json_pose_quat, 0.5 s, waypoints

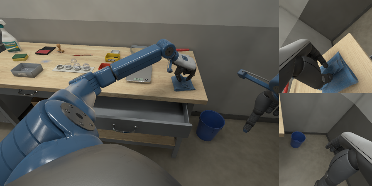R 699 84 1038, 0 0 -100, 100 0 0, 136, tips 21 -16 175, 30 148 177, 6 149 178, -18 150 173, -40 147 146. L 805 505 929, 24 15 -96, -81 58 -11, 10, tips 21 -45 176, 22 -89 178, 9 -62 98, -14 -58 89, -30 -56 81. Camera 110 70 1498, 46 59 -67, 79 -62 0
{"right": {"position": [0.699, 0.084, 1.038], "rotation": [0.000, -0.707, -0.707, 0.001], "gripper": 0.136, "thumb": [0.021, -0.016, 0.175], "index": [0.030, 0.148, 0.177], "middle": [0.006, 0.149, 0.178], "ring": [-0.018, 0.150, 0.173], "little": [-0.040, 0.147, 0.146]}, "left": {"position": [0.805, 0.505, 0.929], "rotation": [0.140, -0.457, 0.878, 0.011], "gripper": 0.010, "thumb": [0.021, -0.045, 0.176], "index": [0.022, -0.089, 0.178], "middle": [0.009, -0.062, 0.098], "ring": [-0.014, -0.058, 0.089], "little": [-0.030, -0.056, 0.081]}}

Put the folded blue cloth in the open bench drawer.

{"right": {"position": [0.699, 0.083, 1.037]}, "left": {"position": [0.832, 0.484, 0.929], "rotation": [0.144, -0.458, 0.877, 0.003], "gripper": 0.024, "thumb": [0.021, -0.037, 0.176], "index": [0.021, -0.102, 0.178], "middle": [0.009, -0.062, 0.106], "ring": [-0.014, -0.057, 0.094], "little": [-0.030, -0.055, 0.085]}}
